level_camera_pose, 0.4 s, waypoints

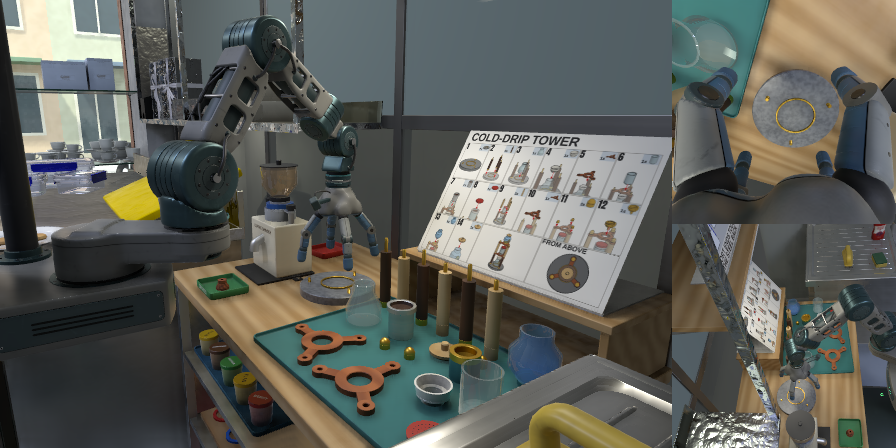R 5 319 1074, 0 100 0, -23 0 97, 156, tips 0 -87 158, 88 0 158, 0 88 158, -88 0 158. Base. Camera 1192, 0 23 97, 100 0 0
R501580519500600500477500597156t500500500i500500500m500500500r500500500 B500500500

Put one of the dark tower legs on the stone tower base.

R513563505500600500428500570120t500520500i482500500m500481500r518500500
